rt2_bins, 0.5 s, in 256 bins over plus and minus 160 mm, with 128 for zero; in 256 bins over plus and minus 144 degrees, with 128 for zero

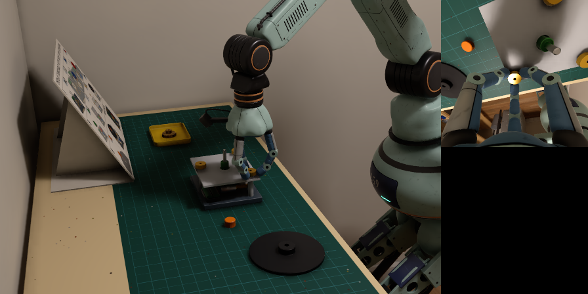R 467 210 76, -1 0 -100, -73 -69 1, 22, tips 0 -18 146, 16 9 147, -17 10 146. Base. Camera 779 1306 621, -20 -90 -40, -97 23 -3

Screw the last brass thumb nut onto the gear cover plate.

0 128 128 129 128 128 133 204 128 126 128 130 129 128 127 129 128 128 128 128
